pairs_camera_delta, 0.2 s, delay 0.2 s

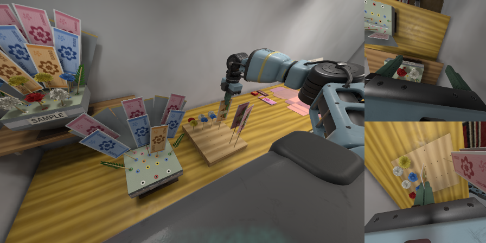R 246 -109 678, 0 75 66, 29 63 -72, 0. L -536 -73 203, 0 75 66, -90 28 -33, 110. Base. Head -26 41. Camera 650, 0 -75 -66

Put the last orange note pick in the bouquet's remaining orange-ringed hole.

R: position x=-44 y=+10 z=-65 rotation rx=+0.5 ry=-16.6 rz=-16.5 grip=-1 | L: position x=+0 y=+0 z=+0 | base forward=+0 left=+0 turn_left=+0.0 | head pan=+0.1 tilt=+0.0
